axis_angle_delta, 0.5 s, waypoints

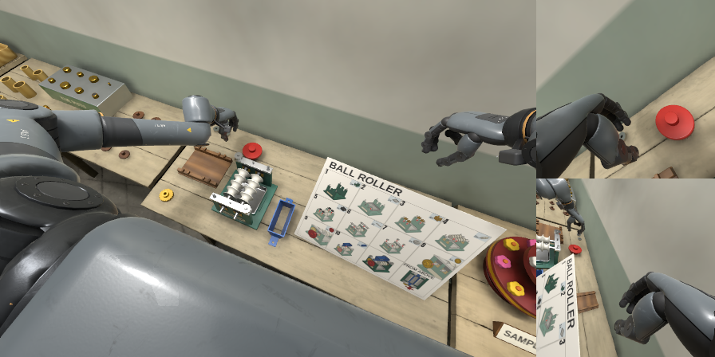R 521 -215 1149, 1 -1 -100, 78 62 0, 21, tips 17 28 123, 25 66 125, 6 65 125, -13 40 67. L 579 368 913, 0 1 -100, -100 1 0, 37, tips 17 -20 124, 26 -74 125, 6 -74 125, -13 -40 67. Base. Head 22 60. Camera 112 25 1548, 46 18 -87, 37 -93 0

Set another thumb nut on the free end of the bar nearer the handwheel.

right position: 0.0 0.0 0.0; gripper: 2.1; thumb: 0.0 0.0 0.0; index: 0.0 0.0 0.0; middle: 0.0 0.0 0.0; ring: 0.0 0.0 0.0
left position: 5.8 5.2 -2.9; rotation: 0.00 -0.03 1.00 32.9; gripper: 4.0; thumb: 0.0 0.2 0.0; index: 0.0 -0.2 0.0; middle: 0.0 -0.1 0.0; ring: 0.0 0.0 0.0
base: 0.0 0.0 0.0
